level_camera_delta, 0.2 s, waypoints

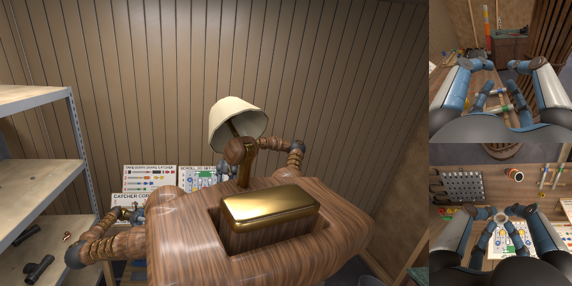R 104 704 1021, 0 100 1, -76 -1 65, 31, tips 0 -25 179, 25 1 179, -1 26 179, -26 0 179. L -285 927 926, 98 3 -19, -11 -71 -70, 51, tips 0 35 179, 35 0 179, 0 -35 179, -35 0 178. Base. Camera 1127, 2 39 92, 100 -5 0

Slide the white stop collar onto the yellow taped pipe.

R478500456499500500486t499507497i492500497m501491496r506501497 L500500500500500500501t500500500i500500500m500499500r500500500 B500500500
